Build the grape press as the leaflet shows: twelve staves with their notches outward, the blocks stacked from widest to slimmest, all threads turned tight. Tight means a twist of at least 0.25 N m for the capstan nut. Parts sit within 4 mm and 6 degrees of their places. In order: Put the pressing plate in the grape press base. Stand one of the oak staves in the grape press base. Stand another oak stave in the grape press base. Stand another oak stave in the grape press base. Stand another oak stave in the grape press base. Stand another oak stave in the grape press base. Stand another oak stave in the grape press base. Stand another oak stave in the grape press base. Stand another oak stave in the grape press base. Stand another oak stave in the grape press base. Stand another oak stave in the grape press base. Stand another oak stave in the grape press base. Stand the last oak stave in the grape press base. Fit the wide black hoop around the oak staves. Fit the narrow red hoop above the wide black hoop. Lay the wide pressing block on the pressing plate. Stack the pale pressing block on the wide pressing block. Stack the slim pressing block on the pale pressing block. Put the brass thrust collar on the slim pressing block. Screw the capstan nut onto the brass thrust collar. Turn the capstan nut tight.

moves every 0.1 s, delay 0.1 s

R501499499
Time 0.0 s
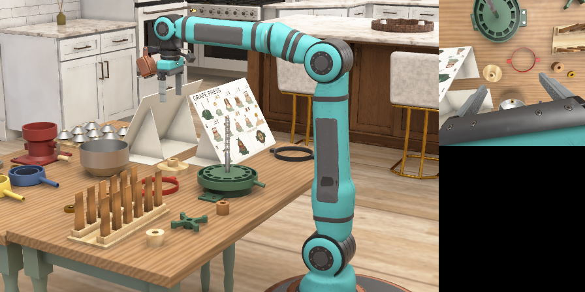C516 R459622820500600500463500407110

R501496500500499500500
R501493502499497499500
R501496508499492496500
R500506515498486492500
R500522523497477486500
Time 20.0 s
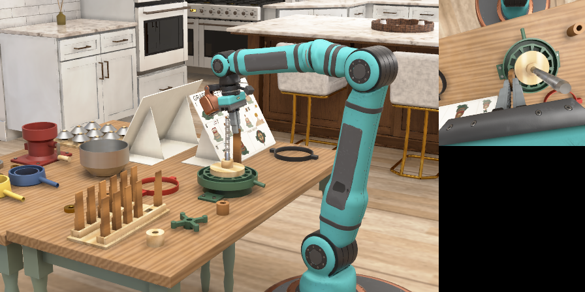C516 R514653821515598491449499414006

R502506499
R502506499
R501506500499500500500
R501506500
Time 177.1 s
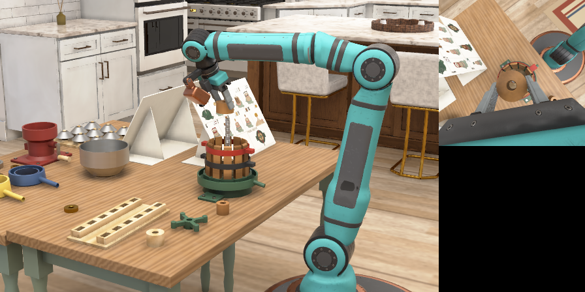C516 R505626806538588527559500419056

R503507501
R501503499
R501500499
hold
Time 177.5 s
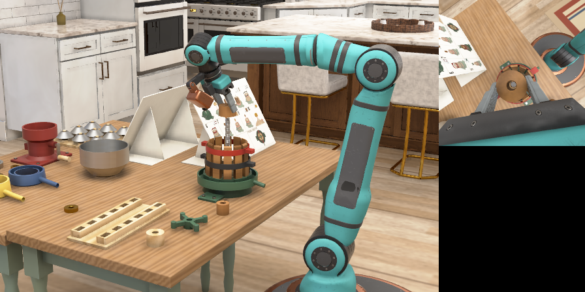C516 R507629807538588528560500420056

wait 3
R501499499
hold
hold
R501503499
R501507499501500501500
R501510499
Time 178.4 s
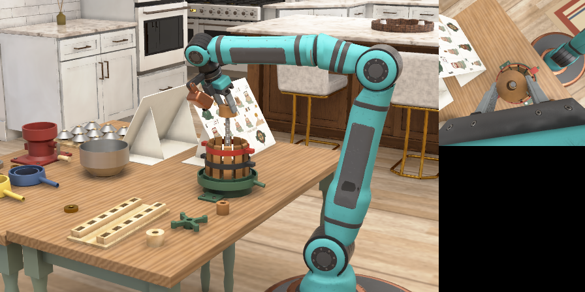C516 R507630807538588528560500420056

R501511499
R500514500
R501518500
R500528499
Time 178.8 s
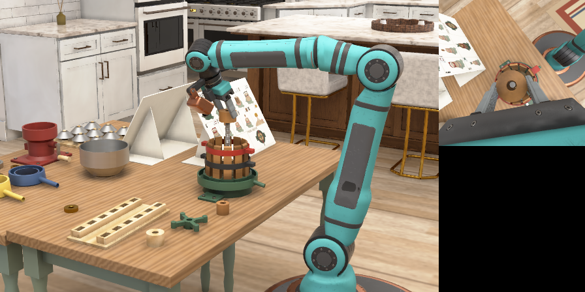C516 R507635807537588529560501420056

R501537499
R501544499
R501546499
R500545499
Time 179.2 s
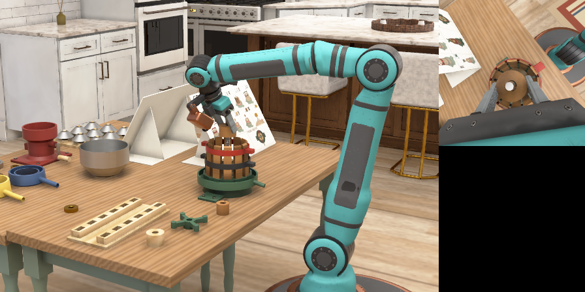C516 R507648807538588529560501420056

R500543500
R500536500
R500529499
R501520499
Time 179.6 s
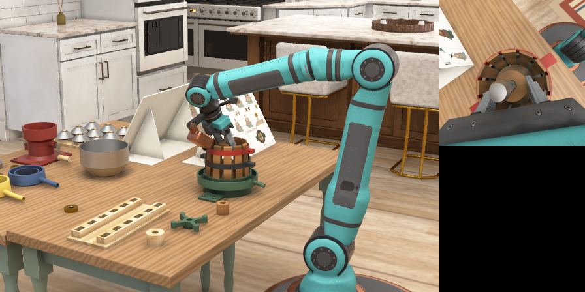C516 R507664807538588529560501420056

R501513499
hold
hold
hold
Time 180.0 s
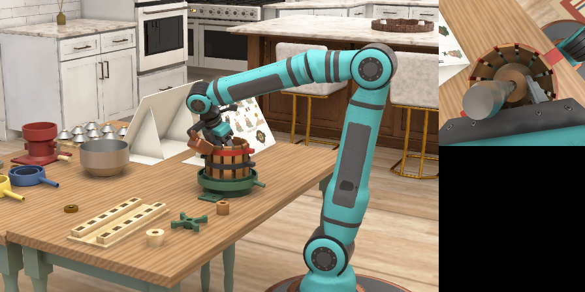C516 R507667807537588529560501420056

R501499500
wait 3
R501499499500500500510
R501499499500500500508
hold
hold
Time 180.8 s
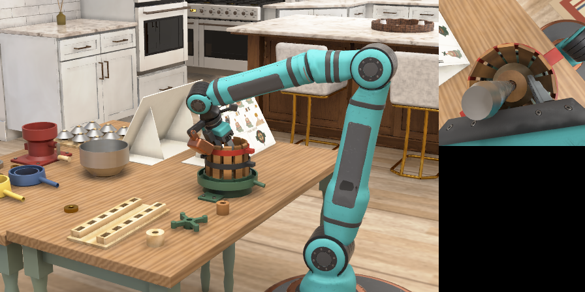C516 R507667807537588528560500420064

R500497500
R500491500
R500482500
R501471500
R501462499
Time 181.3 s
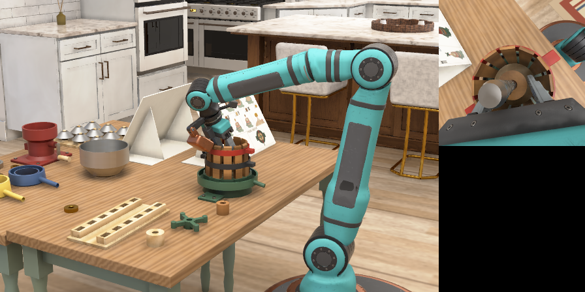C516 R506663807537588529560501420064

R499454497
R495452491
R487454481
R478464468
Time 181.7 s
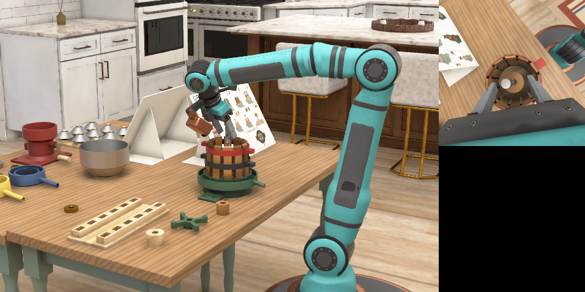C516 R505646804537588529560501420064

R468481455
R462498445
R459512440
R459519438
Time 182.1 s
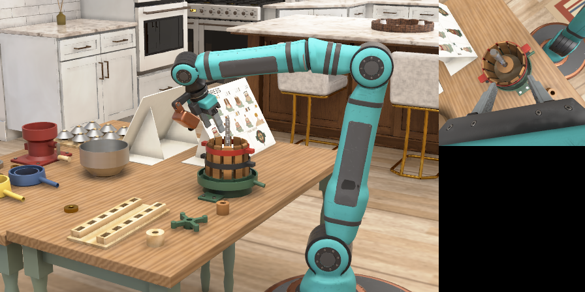C516 R494642789537588529560501420064

R461522437499501501500
R463523436499501501504
R466523435
R467523433
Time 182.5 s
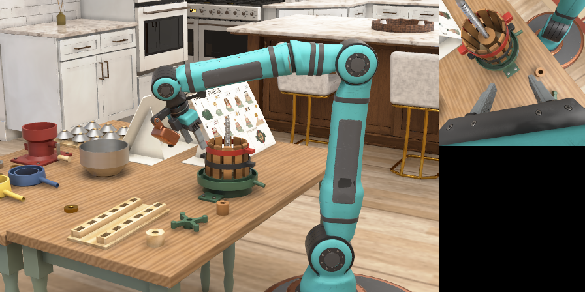C516 R480649767537588529560501420068

R470523432
R472523431
R474523431498501501500
R476523430
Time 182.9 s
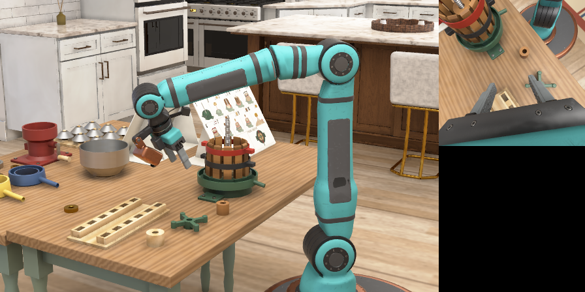C516 R469657744537588529560501420068

R478524429
R480524429499501500500
R482524429
R484526432
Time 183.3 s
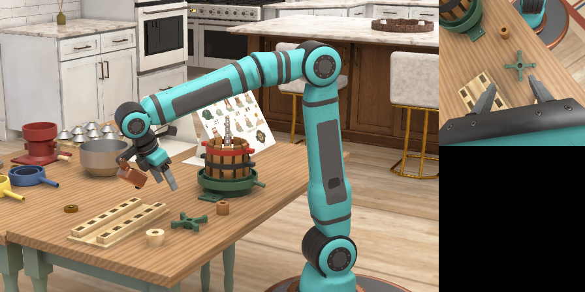C516 R461667716537589528559501419068

R487531439499501501500
R490536450
R494537466
R497534481
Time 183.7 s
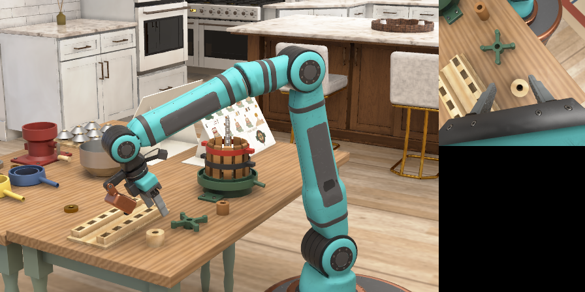C516 R457677698537589528559501419068

R499526492
R500516497
R501508499
hold
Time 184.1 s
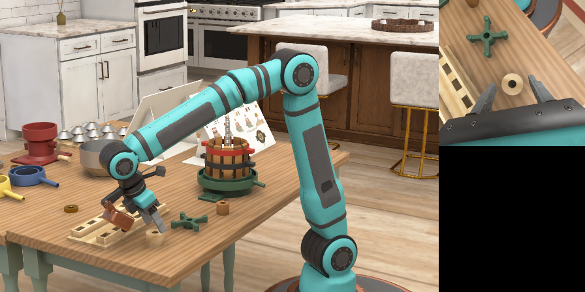C516 R456686695537589527558501419068

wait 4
R501498501
R501498502
hold
hold
